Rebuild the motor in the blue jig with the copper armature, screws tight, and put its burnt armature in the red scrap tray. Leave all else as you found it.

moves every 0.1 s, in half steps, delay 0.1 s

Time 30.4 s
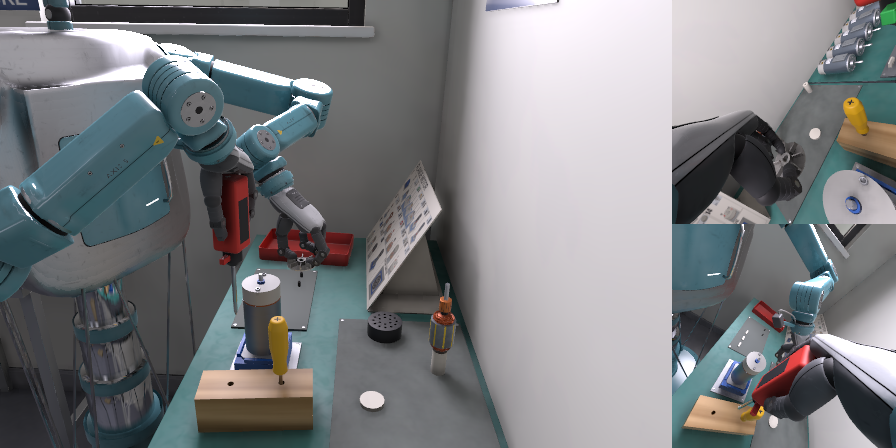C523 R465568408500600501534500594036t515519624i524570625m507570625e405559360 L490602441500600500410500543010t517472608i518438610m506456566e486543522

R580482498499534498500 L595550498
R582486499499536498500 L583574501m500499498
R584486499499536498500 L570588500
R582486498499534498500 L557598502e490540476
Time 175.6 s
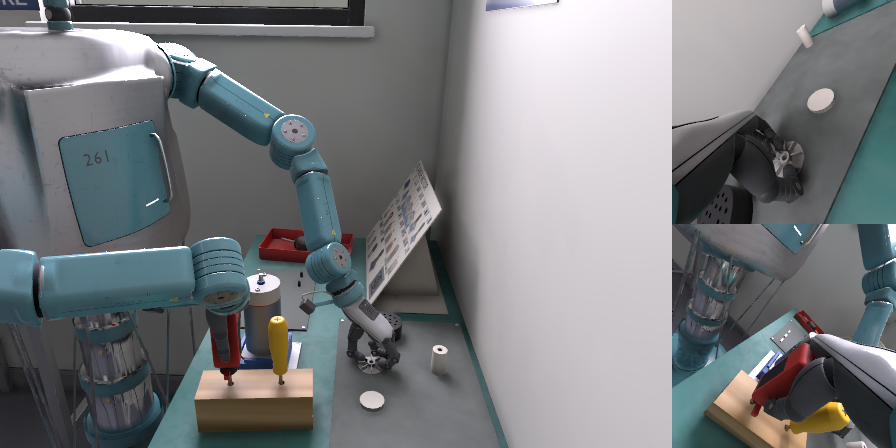C523 R458620408497600506495494600040t514517624i524571625m506572625e398565358 L520657441501600500410500544014t517474607i517433608m506456574e477560502

R500500500t500498500i500502500m500502500 Li500505500
Rt500492500i500509500m500509500 Lt501496500i501505500
Rt501487500i500517500m500513500 Lt501495499i501506499
Rt502485499i500521499m500514500 Li501506499
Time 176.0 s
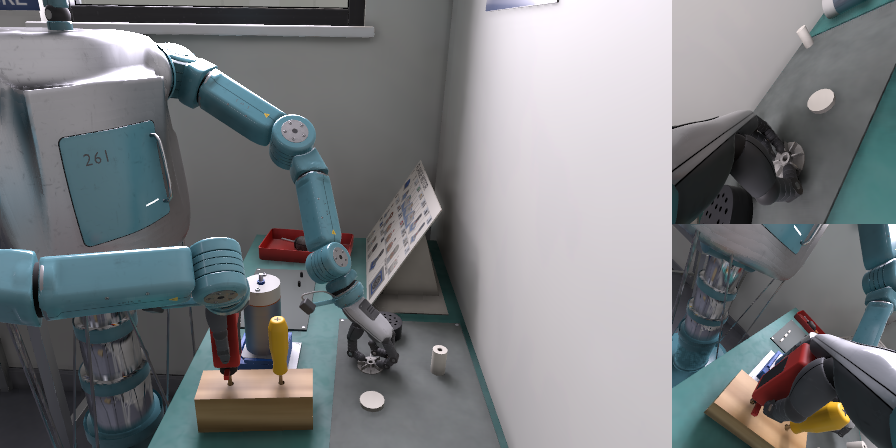C523 R458620408497600506495494600046t514515624i524575625m506576625e398565358 L520657441501600500410500544012t517473607i518436609m506456574e477560502

Rt501492500i500511500 Lt501494499i501507499
Rt501498500i500501500m500504500
Li501507499
Rt500502500 Li501508498
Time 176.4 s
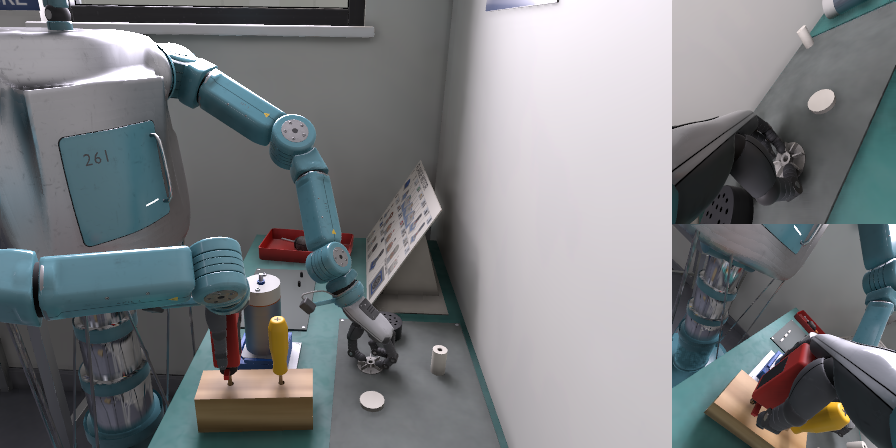C523 R458620408497600505495494600074t515502624i524592625m506589625e398565358 L520657441501600500410500544011t517473608i518438610m506456574e477560502

Lt501493498
Lt500494498i501508498
Lt500498498i501509498
hold
Li501509497
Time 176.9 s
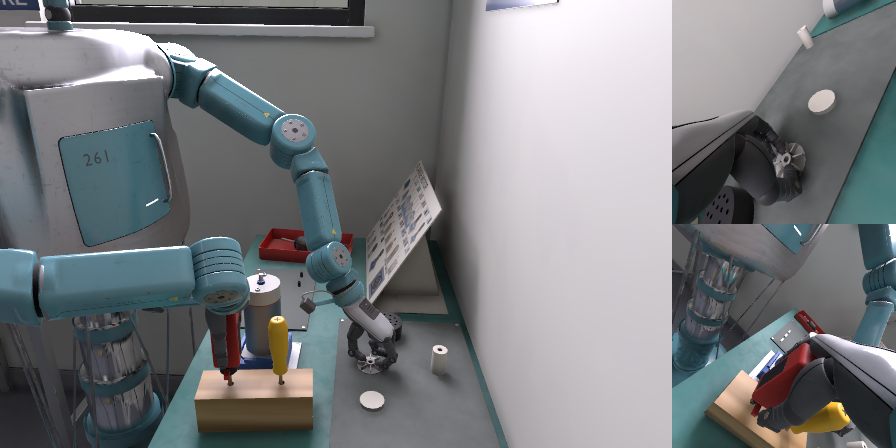C523 R458620408497600506495494600071t515504624i524590625m506589625e398565358 L520657441501600500410501544011t517473609i518439611m506456574e477560502

Li502509497
hold
hold
Lt500496497i500505496
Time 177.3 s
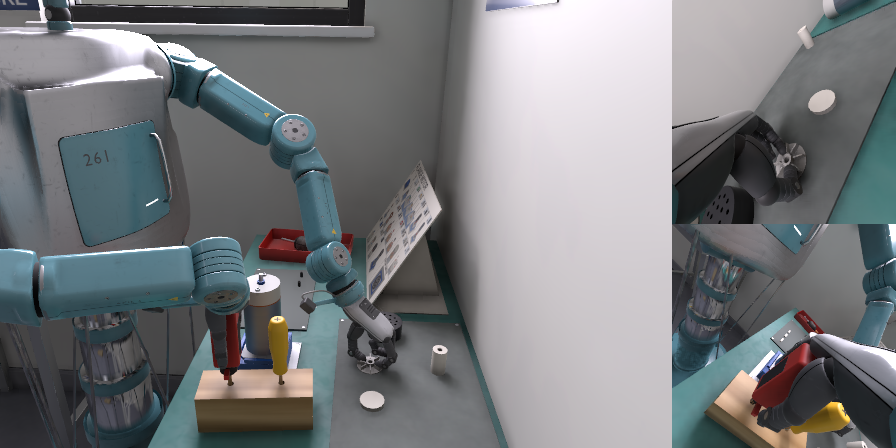C523 R458620408497600506495494600071t515504624i524590625m506589625e398565358 L521657441501600500410501543011t517474609i519440611m506456574e477560502

Lt501494496i501508495m500500499
Lt501491495i501510494m500500497
R500488500 L498494501
R500466500e503480488 L498474501m500500497
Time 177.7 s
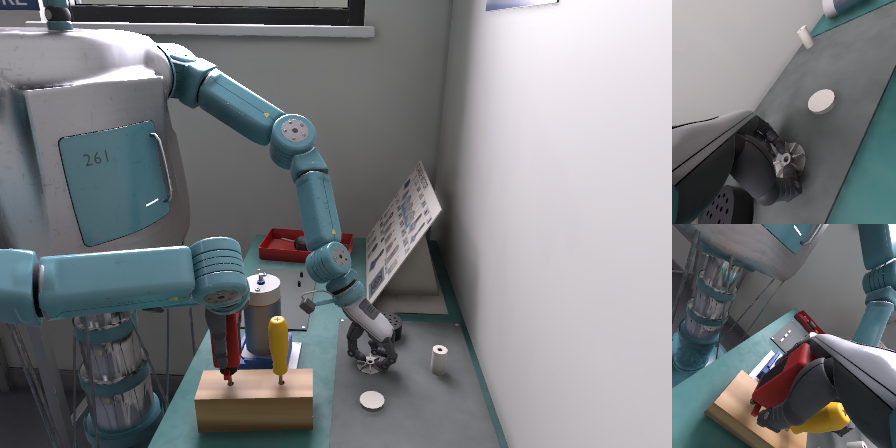C523 R458620408497600506495494600071t515504624i524590625m506589625e398565358 L520657441501600500410500544011t517473608i518439610m506456573e477560502

R502436499 L502446499m500500497
R500412500 L500424500m500500497e531440526
R499400498 L498408501e532428528
R498398490 L496398502m500500497e527424532
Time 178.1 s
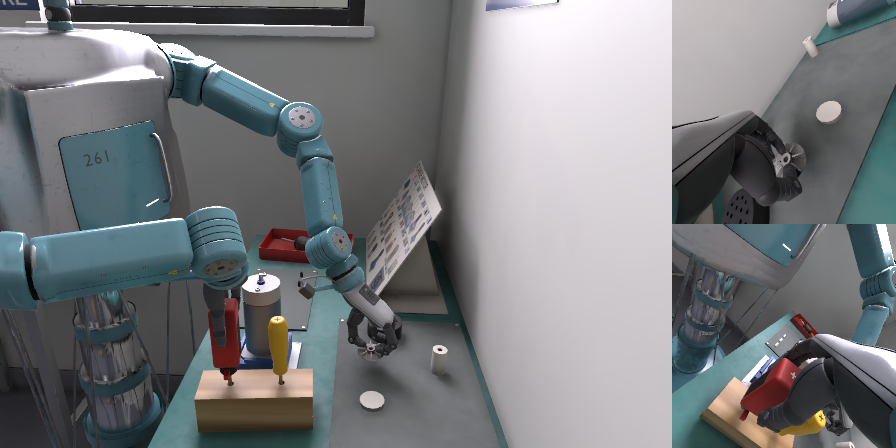C523 R458608408497600505495494600071t515504624i524590625m506589625e399559355 L520647441501600500410501544010t517473608i518439610m507456569e482552506

R495406474 L487396501e521426534
R490426452 L474398500e516430532
R490450446 L459404500m500500497e511436530
R492468456 L448408501e507442525
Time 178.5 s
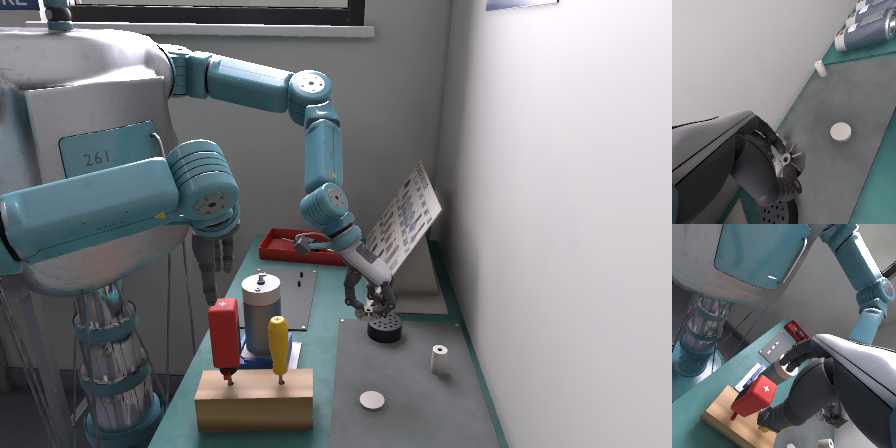C523 R457588402497600505495495600071t515504624i524590625m506589625e398550350 L517625441501600500410501544010t517473608i518439610m507456567e487537513

R495482474 L435418502e504448520
L425428502m500499498e502456514
R499500498 L414446502e501470506
L403468502e500480489
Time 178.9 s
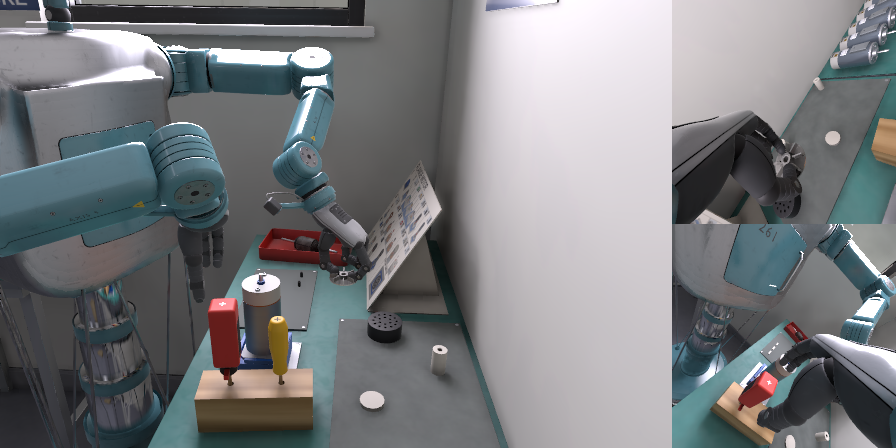C523 R456583396497600506495494600071t515504624i524590625m506589625e396548348 L504607442501600500410501544010t517473608i518439610m507456564e488526518

L399488504501498502500
L403500502
L420504502
L444504500
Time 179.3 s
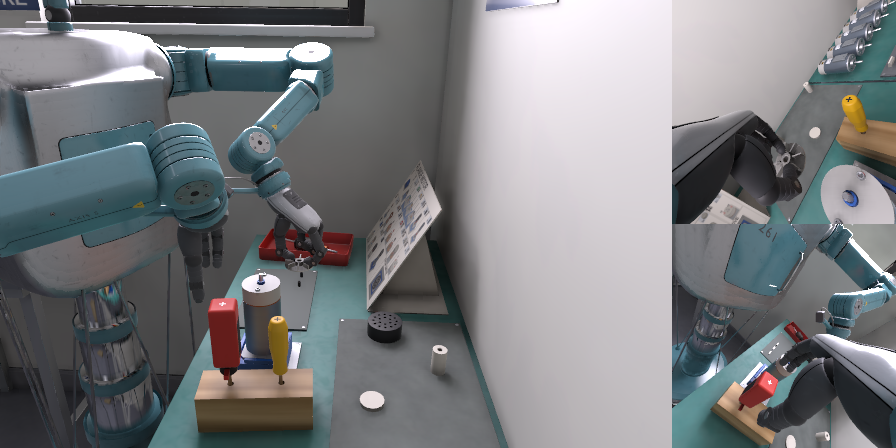C523 R456584396497600505495494600071t515504624i524590625m506589625e396548348 L483603442501600500410501543011t517473608i518439610m507455563e488525515

L468504501
hold
hold
L500500500
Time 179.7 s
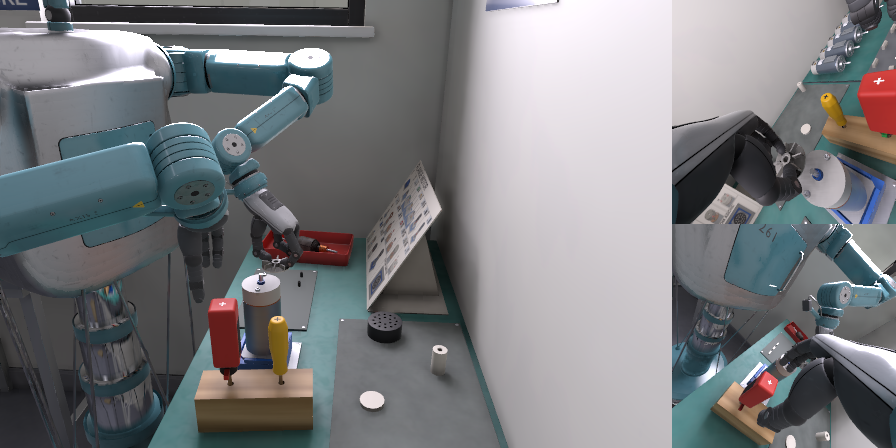C523 R456584396497600505495494600071t515504624i524590625m506589625e396548348 L475603443501600500410501543011t517473608i518439610m507455563e487527511

hold
hold
L481504497e497502482
L465510493501500497500e497506467
L465514493
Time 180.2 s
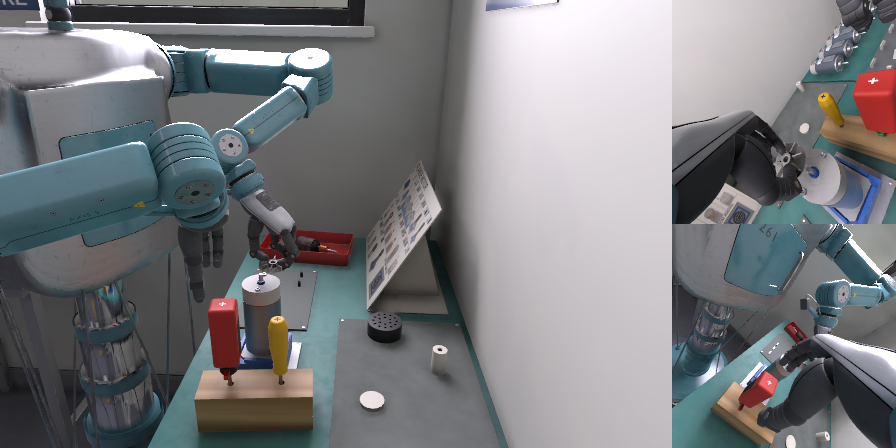C523 R456583396497600505495494600071t515504624i524590625m506589625e396548348 L473604442501600500410501543011t517473608i518439610m507455563e487527510

L474518496
L488518498
L497520499
L500518500
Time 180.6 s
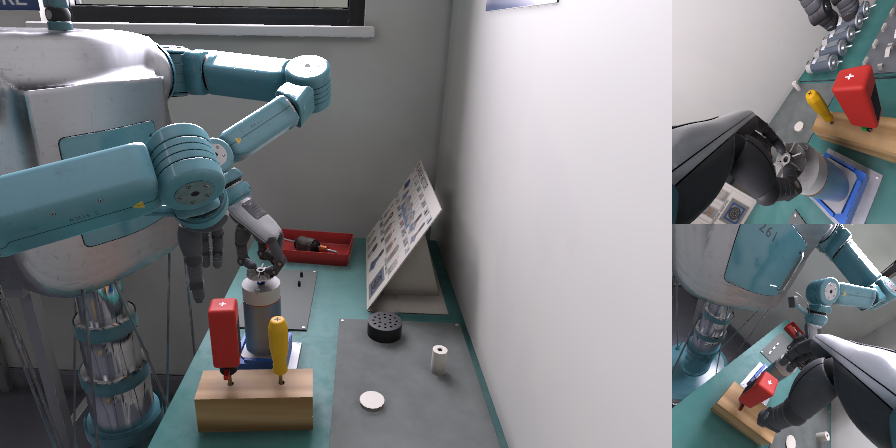C523 R456584396497600505495494600071t515504624i524590625m506589625e396548348 L468607441502600500410501543011t517473608i518439610m507455563e486530505

L500516500
L500510500
hold
hold
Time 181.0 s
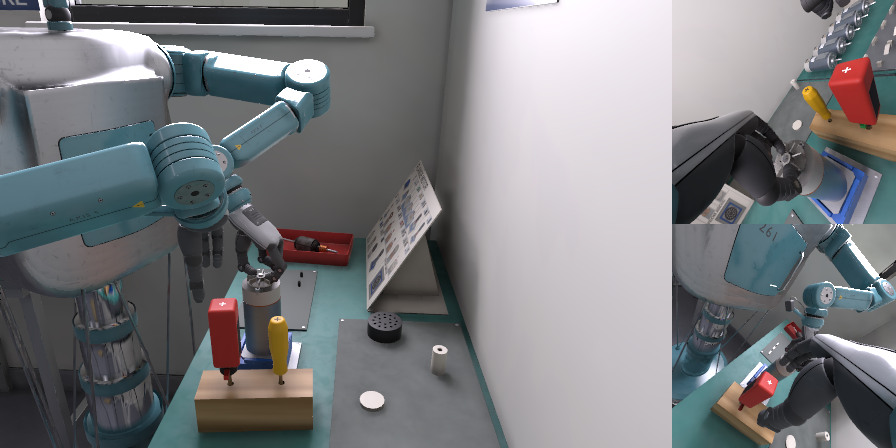C523 R456584396497600505495494600071t515504624i524590625m506589625e396548348 L468610441502600500410501543011t517473608i518439610m507455563e486533505

Lt501492496i502512494
Lt501494496i502509495m500500501
Lt500499499i500500497m500501505
Lt500504499i499492497m500502508
Lt500505499i499490498m500500506
Lt500506499i499490499m500500506
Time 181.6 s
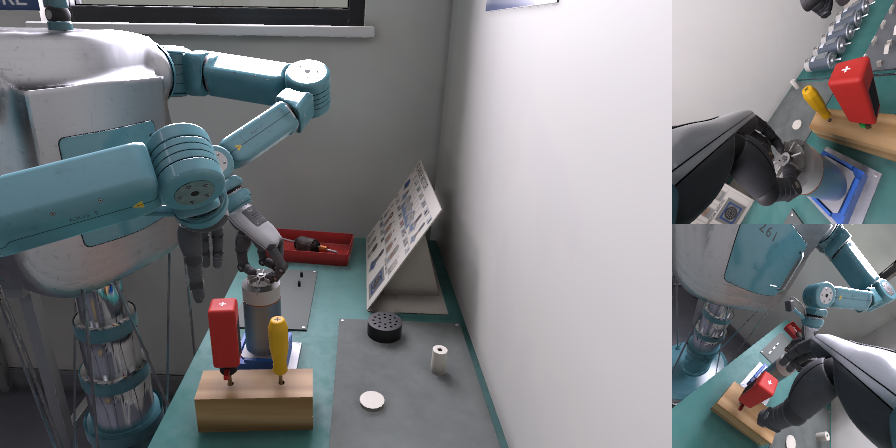C523 R456584396497600505495494600071t515504624i524590625m506589625e396548348 L468610441501600500410501543013t517474607i517435608m507457569e486533505

Lt500505500i499495500m500500505
Lt500501500i500499500
Lt500499500i500501500
L500486500
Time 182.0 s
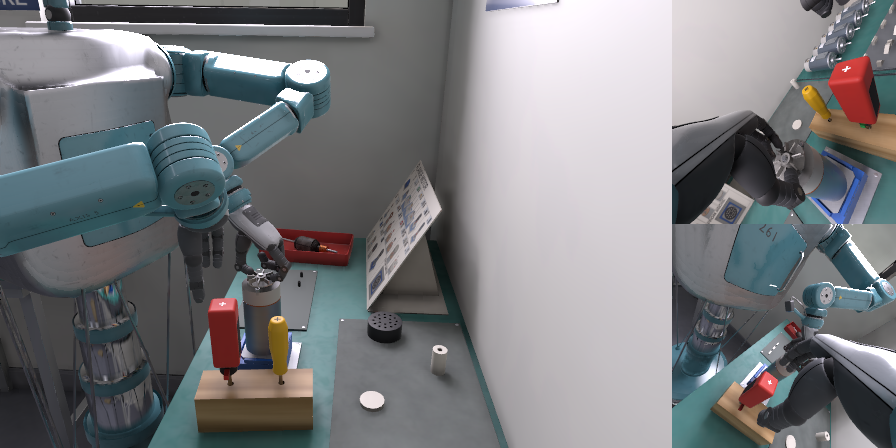C523 R456584396497600505495494600071t515504624i524590625m506589625e396548348 L468610441501600500410501543022t517479607i517428608m507457574e486533505

L501464502
L522458510e507460525
L551466522
L577480532
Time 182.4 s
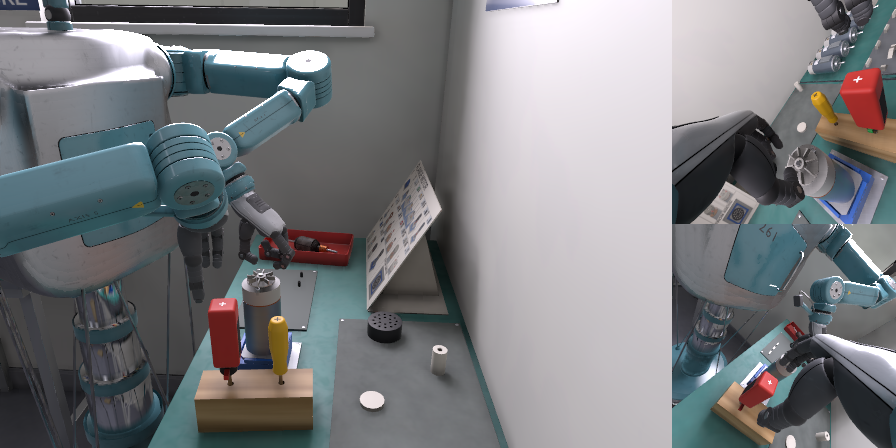C523 R456584396497600506495494600071t515504624i524590625m506589625e396548348 L471604443502600500410501543020t517478607i517428608m507457575e487528507

L592492541
L598504545e497488580
L598512545e494492566
L594526542e493502555
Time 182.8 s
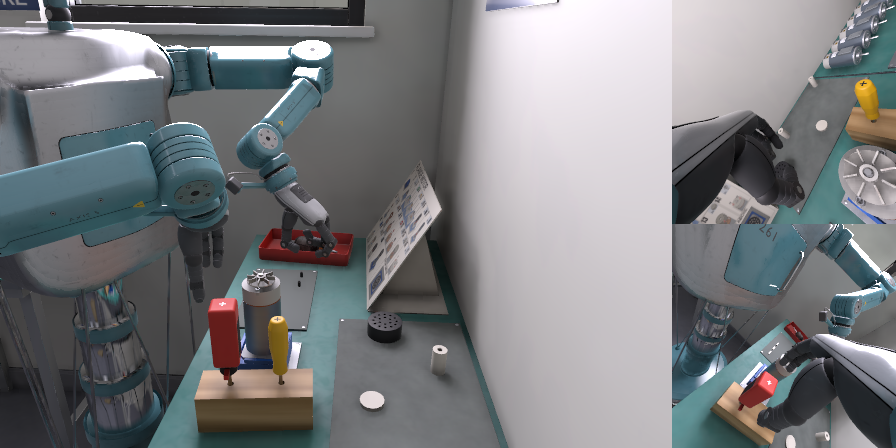C523 R456583396497600505495494600071t515504624i524590625m506589625e396548348 L491603452501600501410501543020t517478607i517428608m507457575e487524524

R500500500 L591540539e494512542
L583556536
L573570534
L565580531e496554511
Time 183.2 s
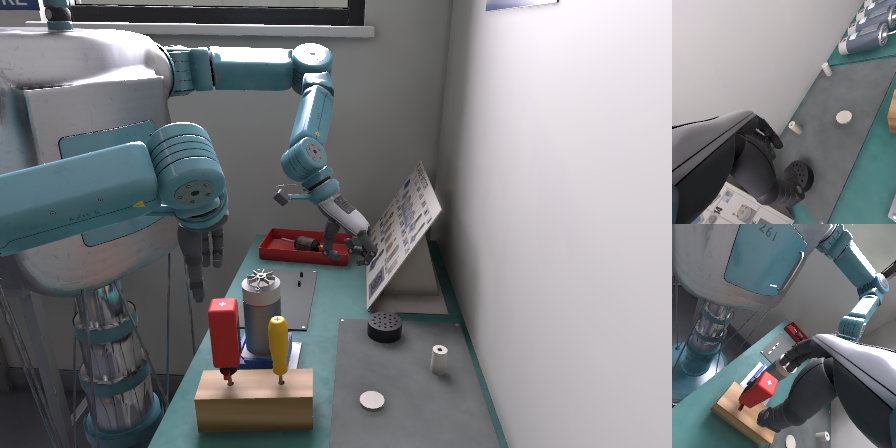C523 R456583396497600505495494600071t515504624i524590625m506589625e396548348 L510613460501600501410501543020t517478607i517428608m507457575e486526533

L562584528498500501500e496558500
L559582527e495552493
L554576525500500500500
L540560518
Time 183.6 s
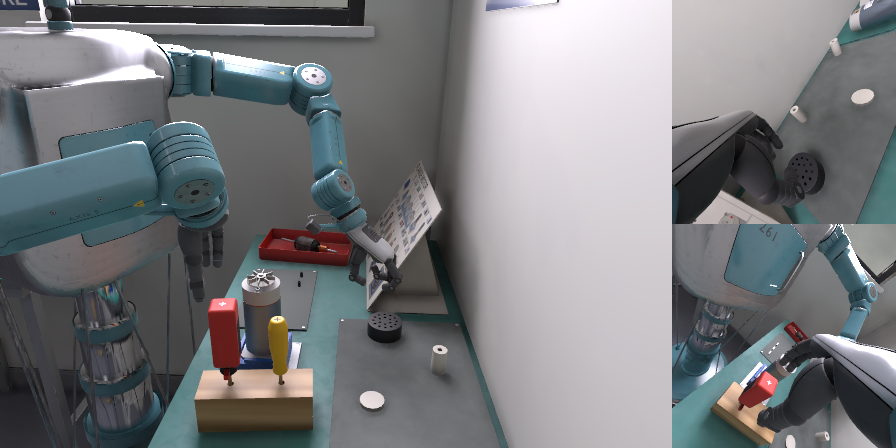C523 R456583396497600505495494600071t515504624i524590625m506589625e396548348 L523630466500600500410500543020t517478607i517428608m507457575e485537533

L528542510
L516522506
L505508502
hold
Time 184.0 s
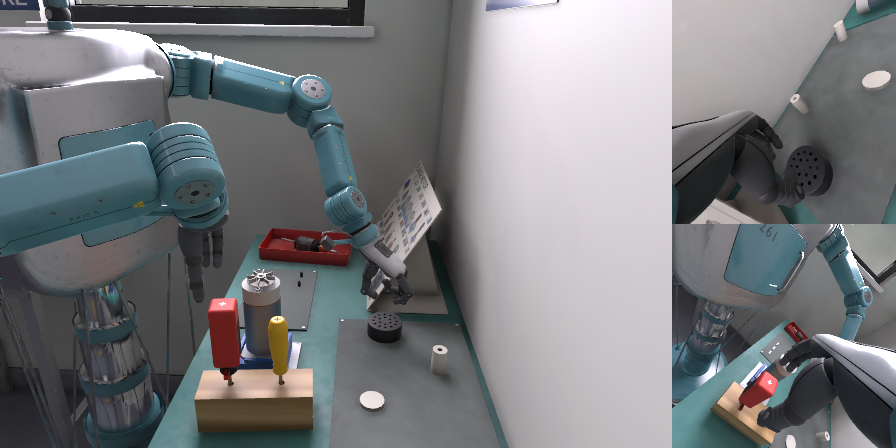C523 R456583396497600505495494600071t515504624i524590625m506589625e396548348 L529638468500600501410500543020t517478607i517428608m507457575e485543530

hold
Li500500501
Lt501503505i500495507m499500506
Lt502513514i501483516m498494525
Lt502525517i504473516m498470545
Lt499529511i504474508m498448542
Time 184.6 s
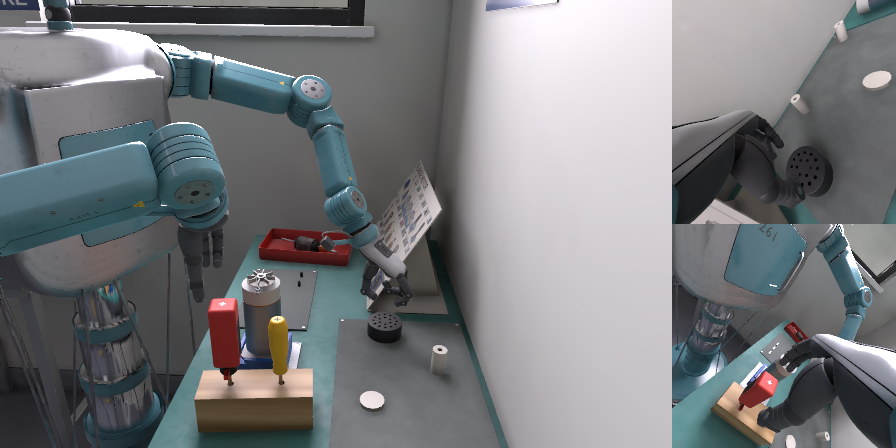C523 R456583396497600505495494600071t515504624i524590625m506589625e396548348 L529638468500600501410500543027t518481613i516422616m507457583e485543530

Lt497522503i506487502m500445525
Li504493499
Lt498505499m503482500
hold
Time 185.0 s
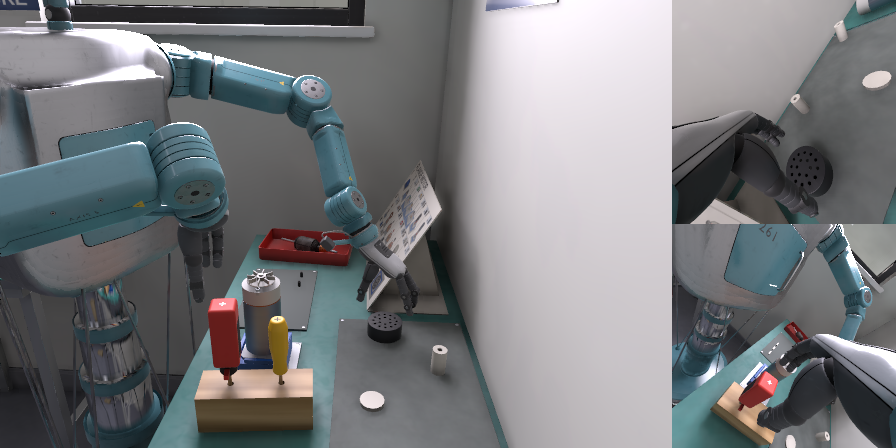C523 R456583396497600505495494600071t515504624i524590625m506589625e396548348 L529638468500600501410500543096t516510624i522396625m505400626e485543530

Li501499500
L500508500t500496501i501505501m500505500
L502526499499500503500m500505500
L501540497t500495501i500505500m500505500
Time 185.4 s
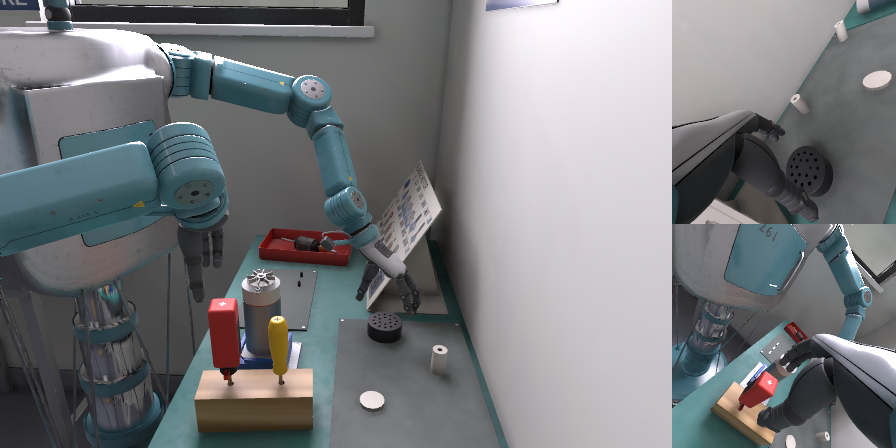C523 R456583396497600505495494600071t515504624i524590625m506589625e396548348 L529638468500600501410500543096t515511623i524396625m507394625e485543530

L501546497t500495501i500497499m500501500
L500544500t500487503i500499500m500504501
L500536500t500499500i500496498m500502500
L500524500t500495501m500503500
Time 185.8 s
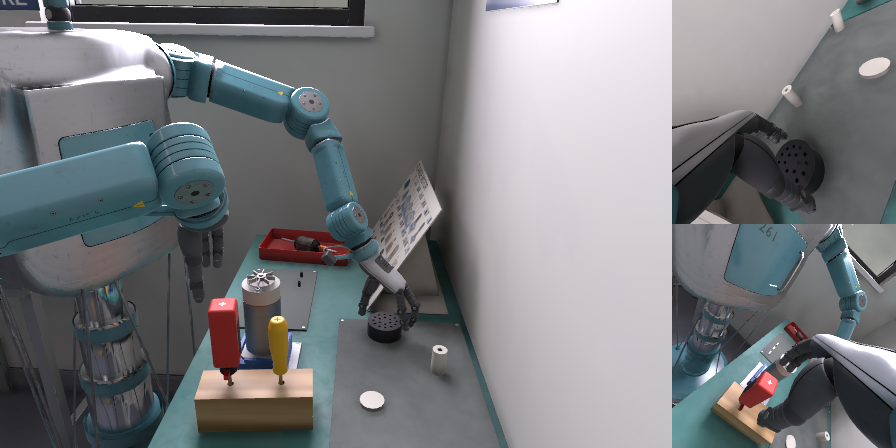C523 R456583396497600505495494600071t515504624i524590625m506589625e396548348 L529648468499600500410499543088t515504625i524403627m506399625e483550526

Lt500490501i500501500m500506500
Lt500504499i500494498m500499500
L500500500t500505499i500494498m500499500
Lt500510498i501494498m500496500
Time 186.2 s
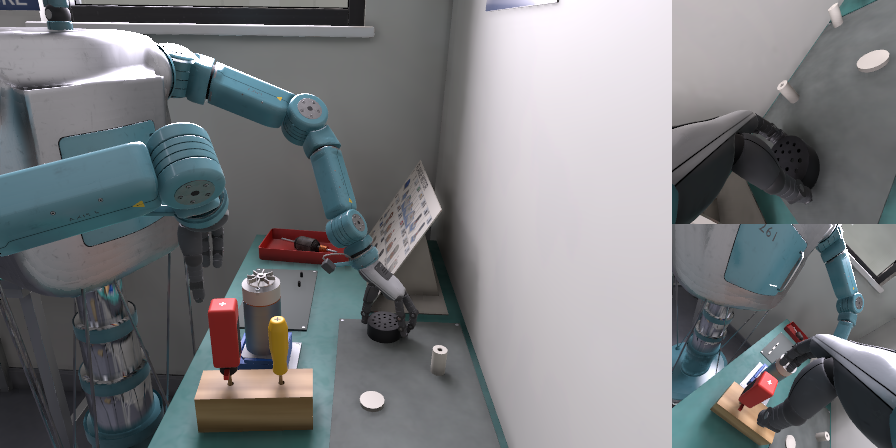C523 R456583396497600505495494600071t515504624i524590625m506589625e396548348 L529651468499600500410499543078t515497626i523405627m506404626e482552525

Lt500505499i501497498
Lt500498500i501498499m500504500
Lt500496500i500497499m500504500
Lm500504500
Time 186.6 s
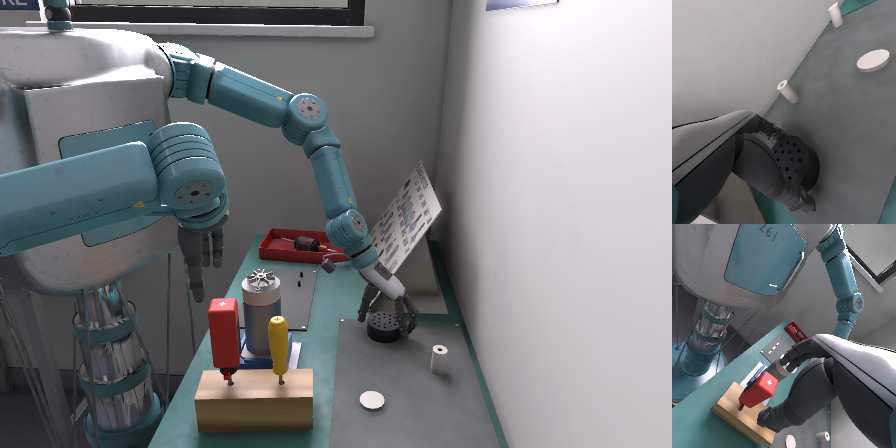C523 R456583396497600505495494600071t515504624i524590625m506589625e396548348 L529651468499600500410499543088t515505625i524404627m506401626e482552525

Lt500497499i500496498m500504499
Lt500497500i500496498m500504500
Lt500496500i500495498m500505500
Lt500495500i500492498m500505500
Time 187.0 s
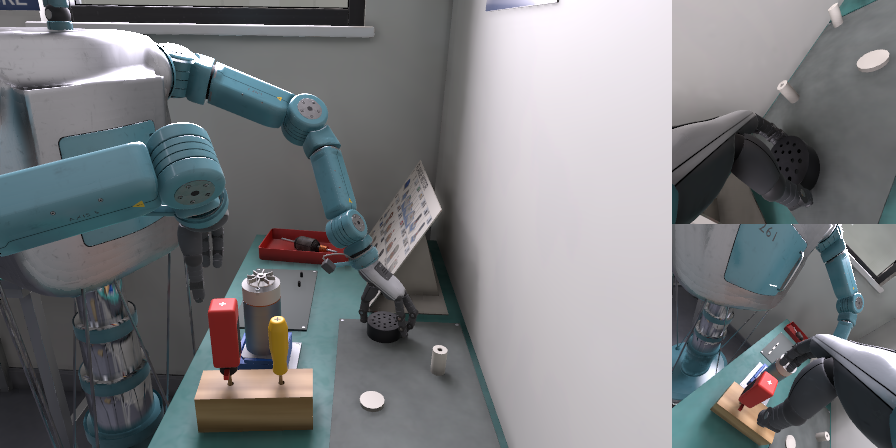C523 R456583396497600505495494600071t515504624i524590625m506589625e396548348 L529651468499600500410499543078t515500624i523405627m506408625e482552525

Lm500505500
Lt500496500i501493498m500505500
Lt500493500i500501500
Lt500477499i500510502m500510498
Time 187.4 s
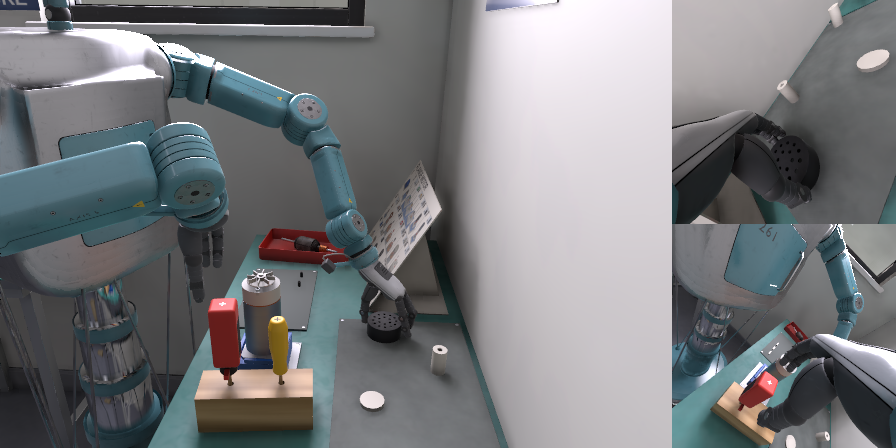C523 R456583396497600505495494600071t515504624i524590625m506589625e396548348 L529651468499600500410499543078t516497624i524397625m506412625e482552525

Lt502463495i499518504m500517497
L500488500t502461494i499517503m500521496
L500468500t501463492i499516501m500527495e508472509
L494446496i499516501e512456519
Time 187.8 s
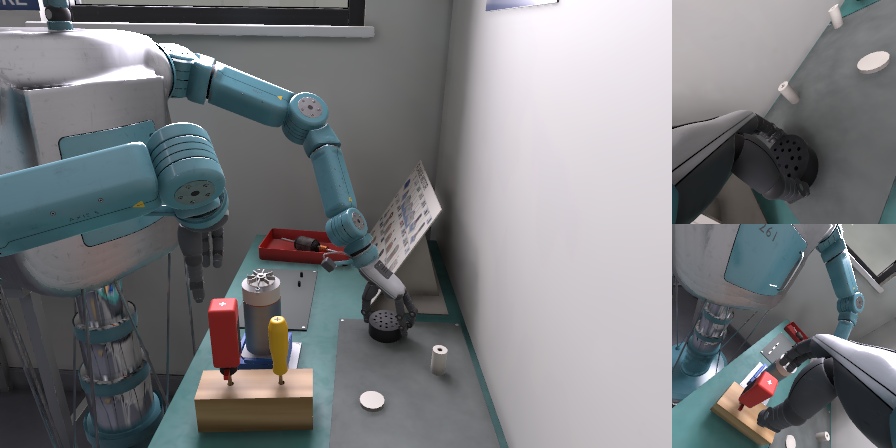C523 R456583396497600505495494600071t515504624i524590625m506589625e396548348 L529649468499600500410499543069t516492625i524406628m506410625e483552526

L484426494t502461492i499514501m500524495e512446528
L471414488t503458491i498511500m500522495e511440530
L462408484e506440530
L455410480e504446524
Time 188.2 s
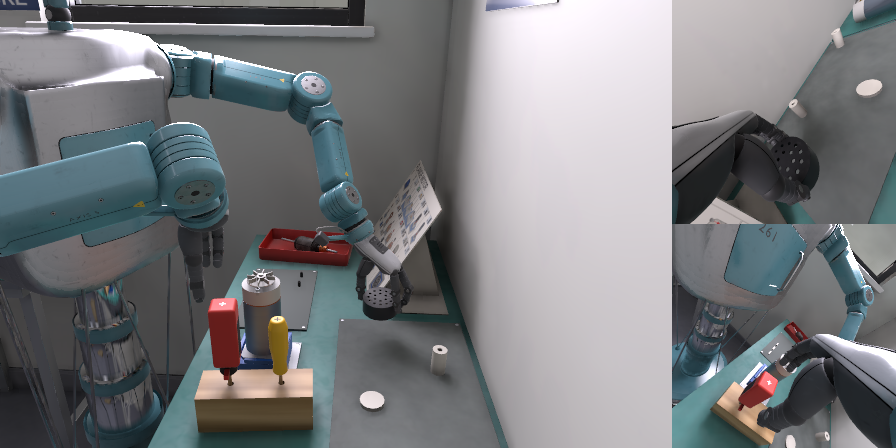C523 R456584396497600506495494600071t515504624i524590625m506589625e396548348 L524633466500600500410500543068t515495625i524409628m506413626e485541531

L448412476e503450516
L439420474e502458510
L433424470e502462504
L429428467e503466492
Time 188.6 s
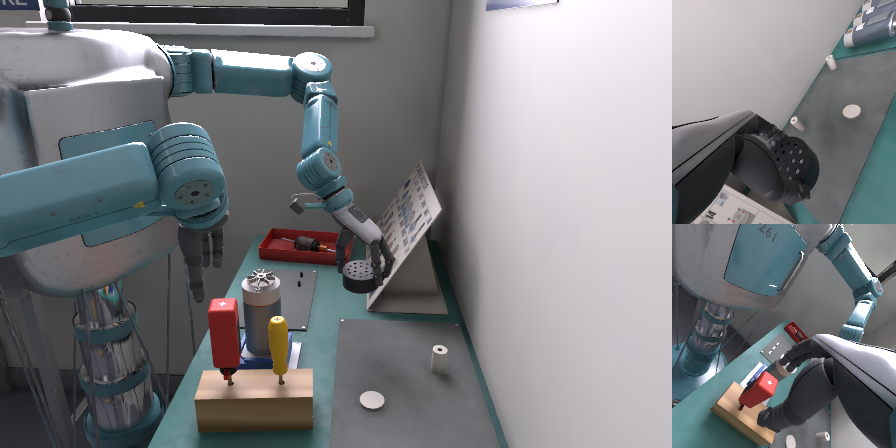C523 R456584396497600506495494600071t515504624i524590625m506589625e396548348 L513614461500600500410500543068t515495625i524409628m506413626e486531535

L427430466e504464485
L424440465e505472472
L419448463e507476465
L412464462e507484445
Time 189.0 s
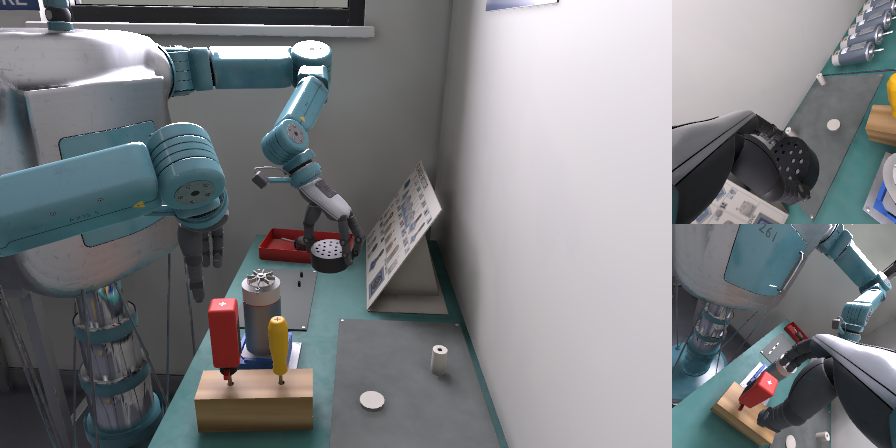C523 R456583396497600505495494600071t515504624i524590625m506589625e396548348 L497600454500600500410500543068t515495625i524409628m506413626e486524532

L408480459
L408494459
L414500461
L429504467
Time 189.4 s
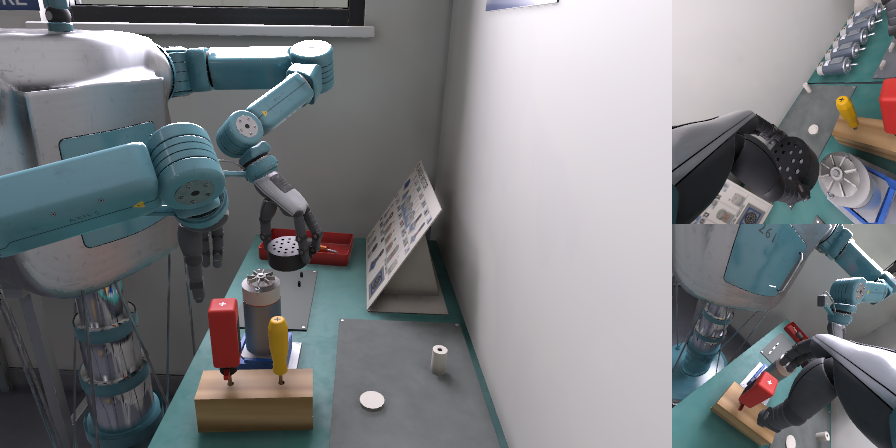C523 R456583396497600505495494600071t515504624i524590625m506589625e396548348 L477596445500600500410500543068t515495625i524409628m506413626e488523519

L451504477
L471502488
hold
hold
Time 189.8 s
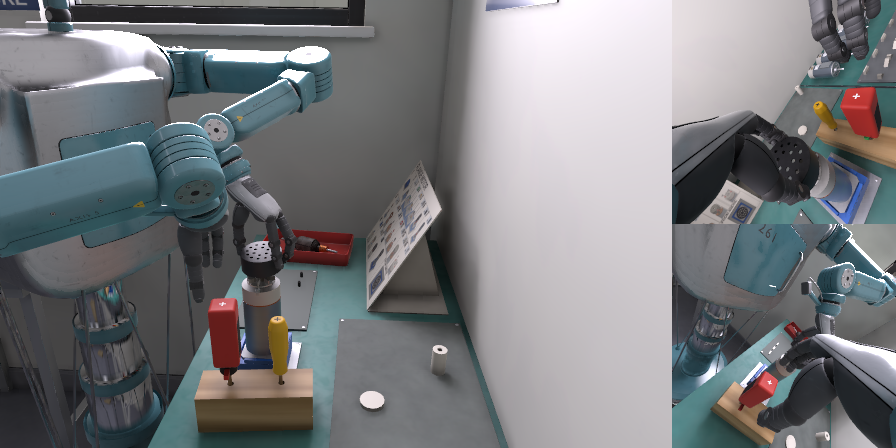C523 R456583396497600505495494600071t515504624i524590625m506589625e396548348 L468597441499600500410500543068t515495625i524409628m506413626e487526508

hold
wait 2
L500518500490500502500t503458492i498510500e500512511
L497534499482500503500e501530522
L498536501485500504500e499530518
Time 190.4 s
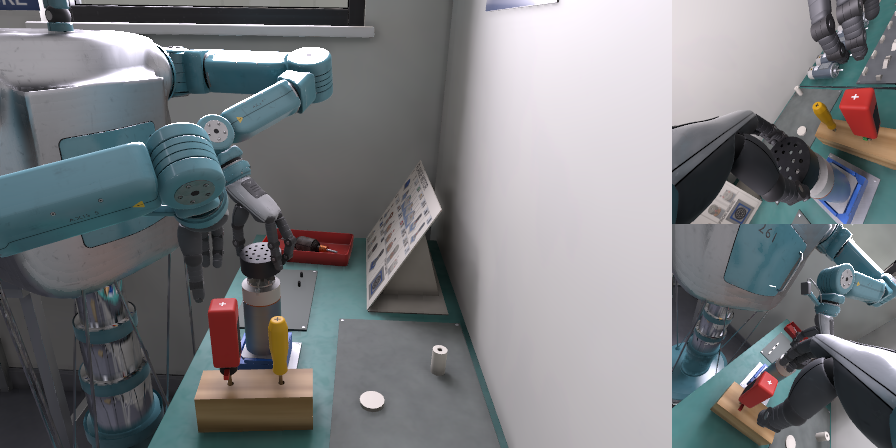C523 R456583396497600505495494600071t515504624i524590625m506589625e396548348 L468598441499600497410500543068t515495625i524409628m506413626e487527509

L501530502
L500522500
L499514498
hold
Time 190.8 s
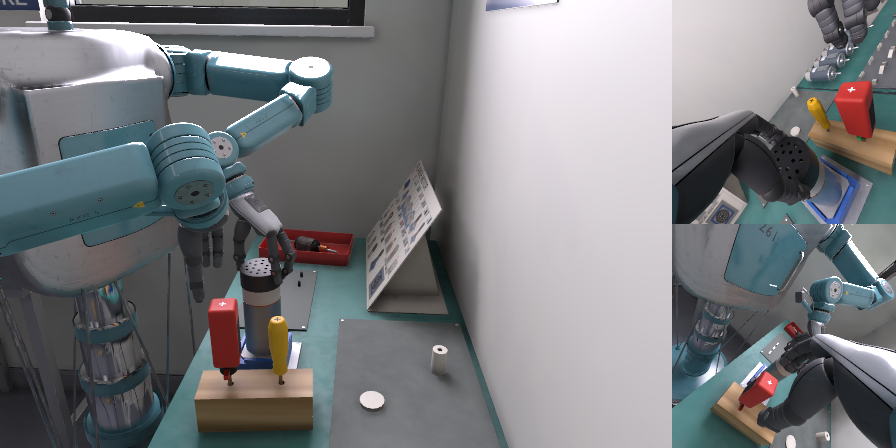C523 R456584396497600505495494600071t515504624i524590625m506589625e396548348 L468605441497600491410501543068t515495625i523409628m506413626e487532511

hold
L500500500499500498500
hold
hold
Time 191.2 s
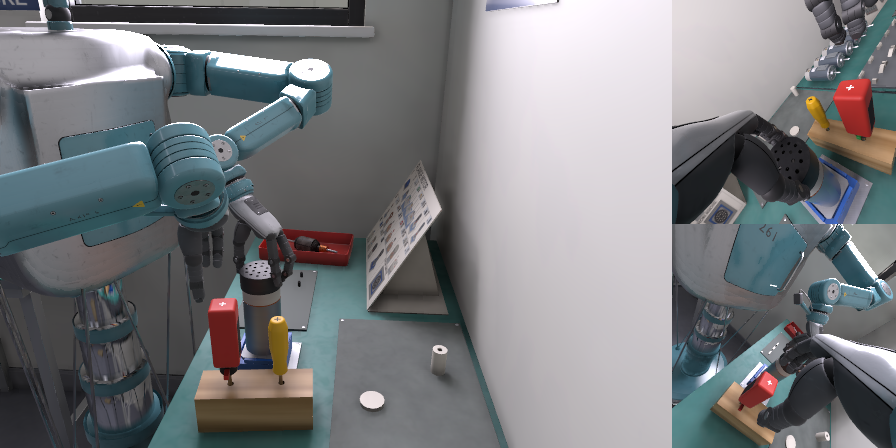C523 R456583396497600505495494600071t515504624i524590625m506589625e396548348 L467606441497600490410502543068t515495625i523409628m506413626e487533511

L500510500
L500520500
L501524502
L501530502
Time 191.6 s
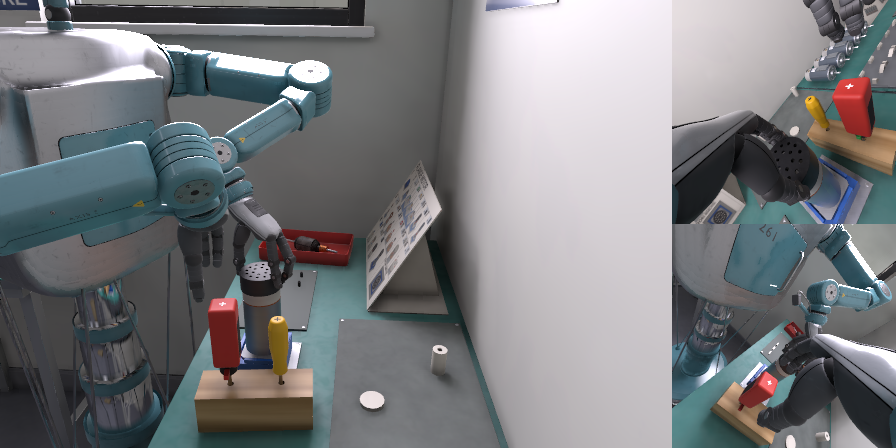C523 R456583396497600505495494600071t515504624i524590625m506589625e396548348 L467607440498599490410502543069t515495625i523409628m506413625e487534511

L501530502i499512500m500520496
hold
L499520503
L499512503
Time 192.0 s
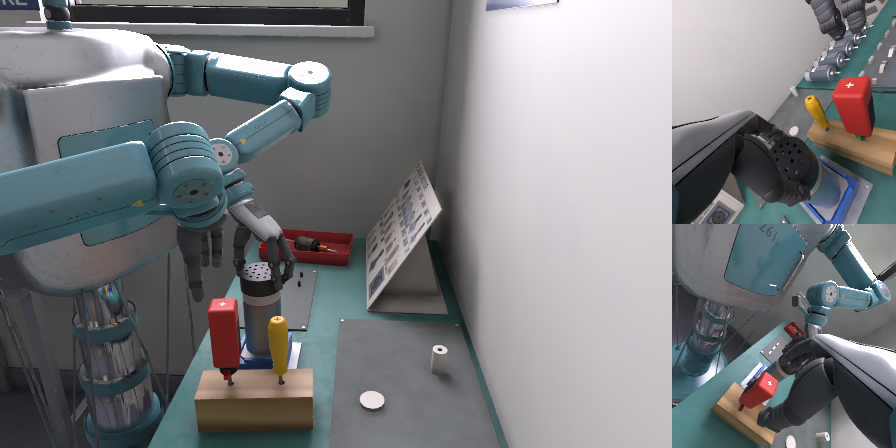C523 R455583396497600505495495600071t515504624i524590625m506589625e396548348 L468607440498599490410502543069t515496624i524409628m505414625e487534511

L499506503
L498502501
L500502500
hold
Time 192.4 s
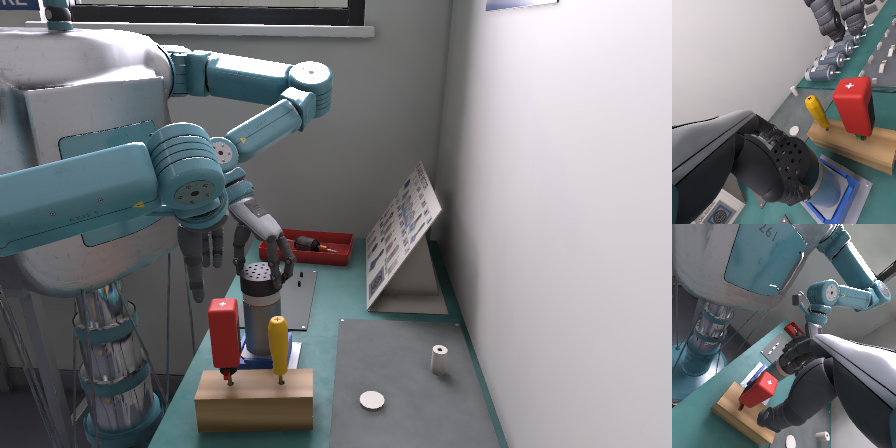C523 R456583396497600505495494600071t515504624i524590625m506589625e396548348 L467607441497599490410502543068t515495624i524410628m505413625e487534511

hold
Lt501478499i499506501m501511499
Lt499500500i500499500m500501500
Lt500501500m500499500
Lt500501500i500498500m500498500
Lt500501500m500498500
Lt500502500i500499500m500497500
Lt500511500i500493499m500489500
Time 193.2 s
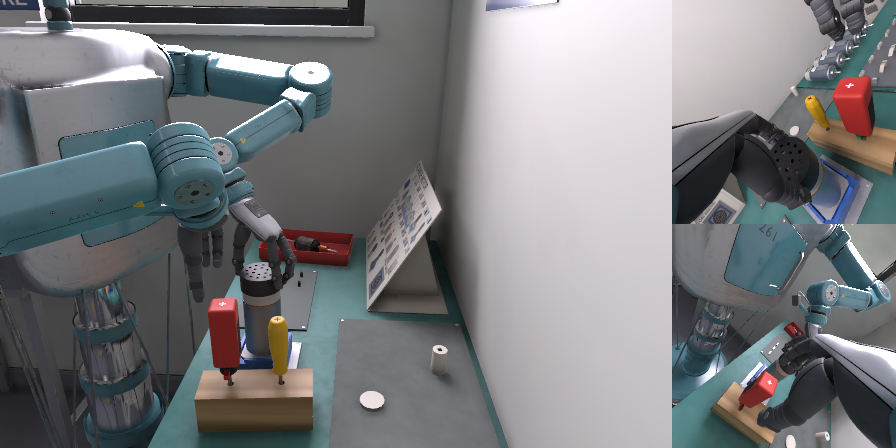C523 R456583396497600505495494600071t515504624i524590625m506589625e396548348 L468607441498599490410502543074t515499624i524408628m505411626e487534511

Li500488497m501489500
Lt500506499i500486496
Li500491497
L500488500t500499500e501486497
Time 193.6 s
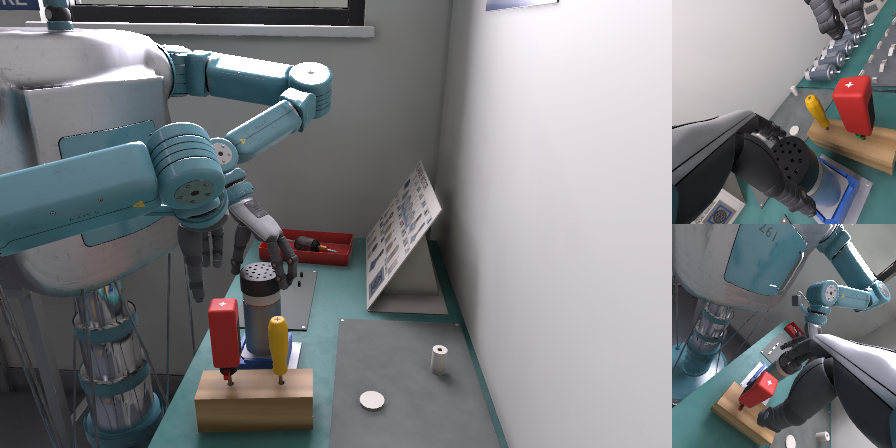C523 R456583396497600505495494600071t515504624i524590625m506589625e396548348 L467607441498600490410502543095t515508624i524396625m506400626e487534511

L500470500e503474501
L506450504e503464512
L520434511e505450533
L540436522
